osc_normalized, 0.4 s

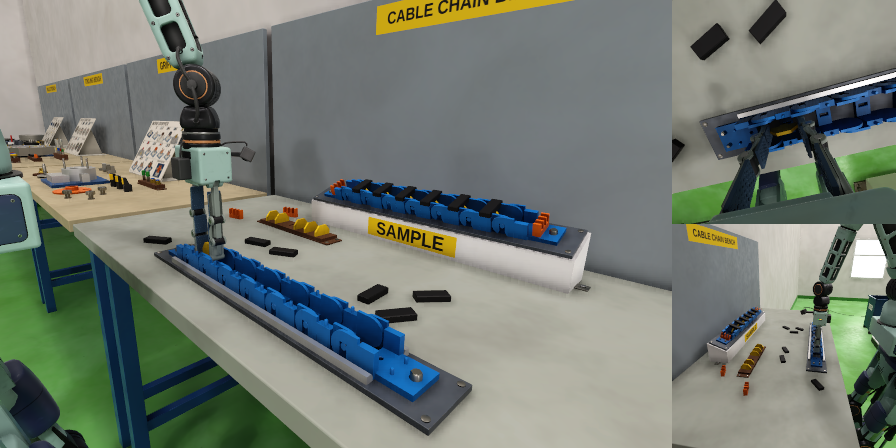R 354 -24 53, 0 1 -100, 0 -100 -1, 45. Base. Camera 39 -666 282, 69 68 -26, 70 -71 2

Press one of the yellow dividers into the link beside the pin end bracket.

[0.013, -0.002, -0.001, 0.000, 0.000, 0.000, 0.49, 0.000, 0.000, 0.000]
